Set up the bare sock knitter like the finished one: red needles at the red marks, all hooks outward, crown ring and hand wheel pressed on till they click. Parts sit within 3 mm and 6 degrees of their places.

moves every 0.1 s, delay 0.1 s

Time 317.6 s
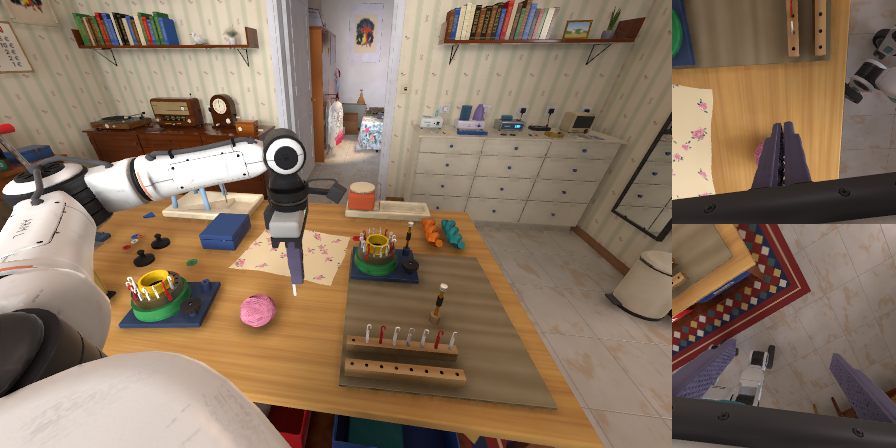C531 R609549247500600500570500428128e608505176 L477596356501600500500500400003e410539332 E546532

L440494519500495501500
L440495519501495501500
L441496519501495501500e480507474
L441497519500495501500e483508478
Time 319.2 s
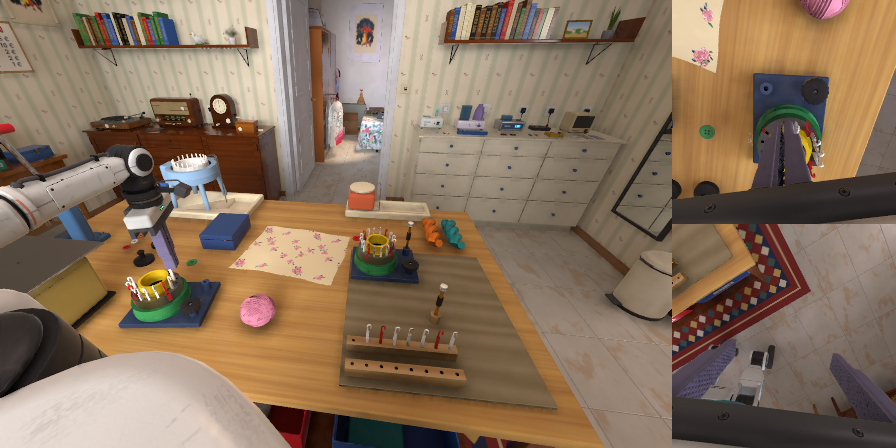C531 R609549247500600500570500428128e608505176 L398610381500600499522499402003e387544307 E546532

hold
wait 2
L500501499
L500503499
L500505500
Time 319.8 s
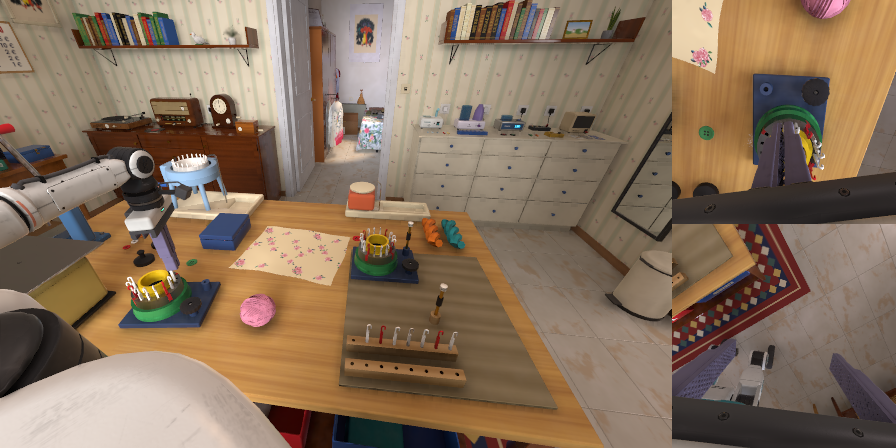C531 R609549247500600500570500428128e608505176 L398611381500600500522500402003e387544307 E546532

L500506500
L500506500
L500505500
L500505500
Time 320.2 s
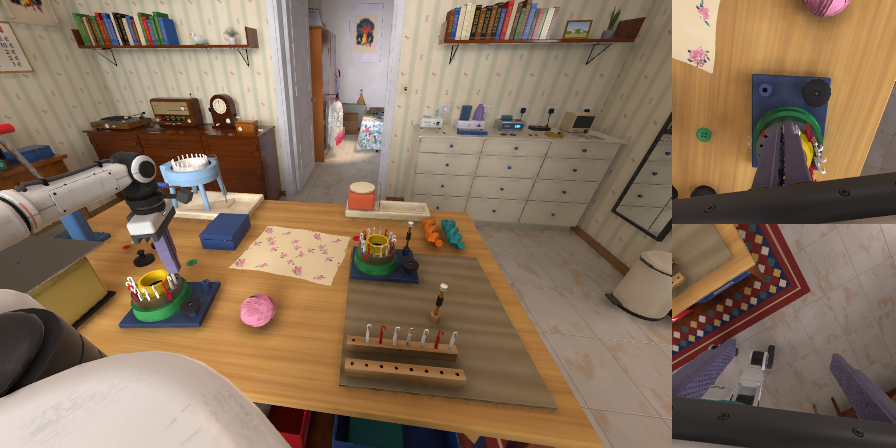C531 R609549247500600500570500428128e608505176 L398613381500600500522500402003e387544307 E546532

L500506500
L500506500
L500505500
L500505500
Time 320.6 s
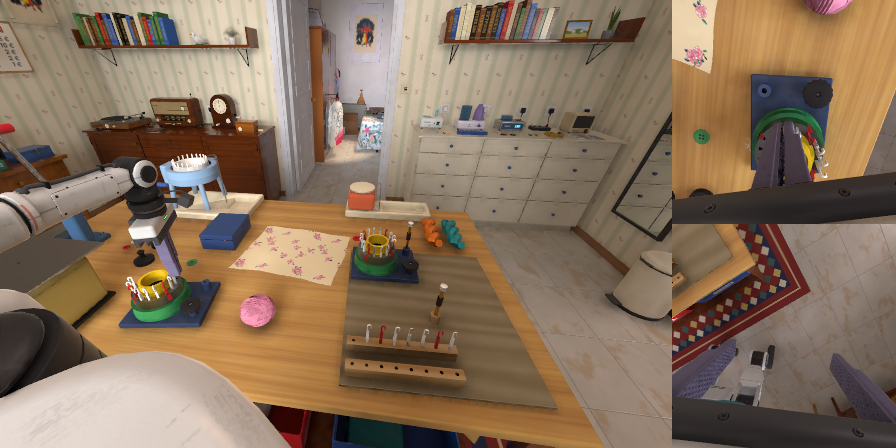C531 R609549247500600500570500428128e608505176 L398616381500600500522500402003e387544307 E546532

L500506500
L500506500
L500506500
L500506500e500503499
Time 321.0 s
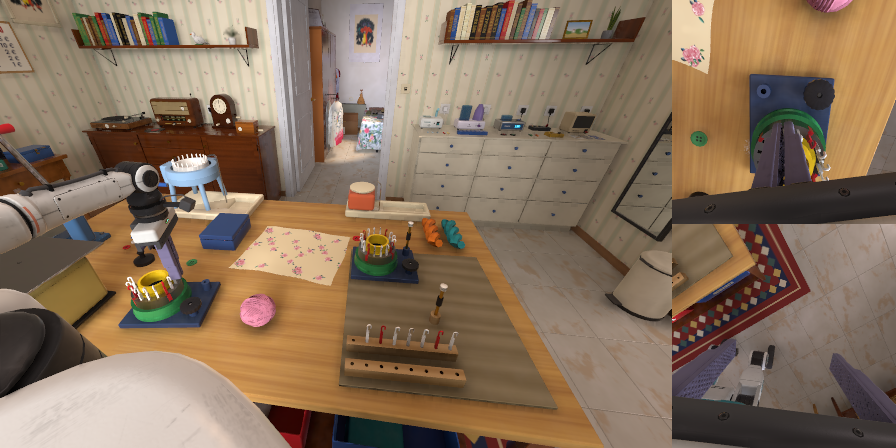C531 R609549247500600500570500428128e608505176 L398618381500600500522500402003e387544307 E546532

L500505500e500504499
L500505500
L500506500
L500505500
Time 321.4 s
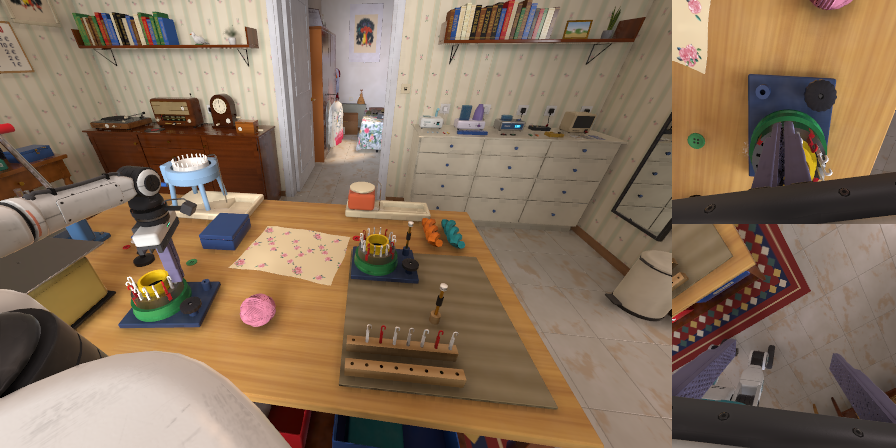C531 R609549247500600500570500428128e608505176 L398621381500600500522500402003e387545307 E546532

L500503500
L500501500
hold
hold
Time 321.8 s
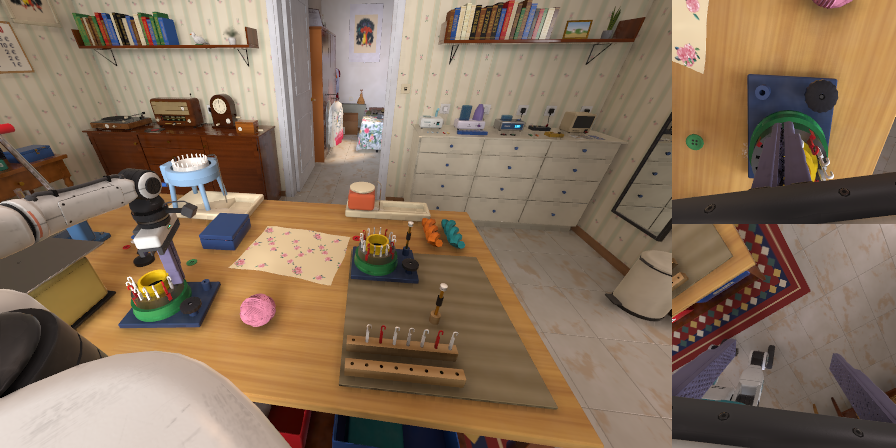C531 R609549247500600500570500428128e608505176 L398622381500600500522500402003e387545307 E546532

L500500500500500500510
L500500500500500500505
L500498500
L500492500
